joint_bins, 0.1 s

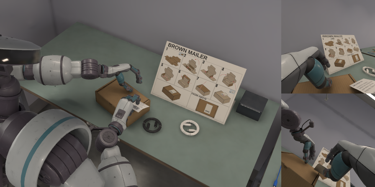R joints 16 34 -36 132 127 50 -110, 589 -107 954, 81 3 -58, 58 2 81, 24, tips 22 34 152, 30 79 155, 6 78 154. L joints 64 40 -64 104 28 -31 69, 747 -21 915, 16 -62 -77, -94 14 -31, 40, tips 14 -27 153, 29 -87 154, 6 -87 154. Torso joints 502. Base. Camera -245 -621 2053, 60 34 -72, 53 -85 3

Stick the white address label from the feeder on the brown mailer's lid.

125 136 136 130 130 123 134 48 128 128 128 128 128 128 128 128 128 129 129 128 130 128 126 128 79 130 127 128 128 128 128 128 128 128 127 128 128 128
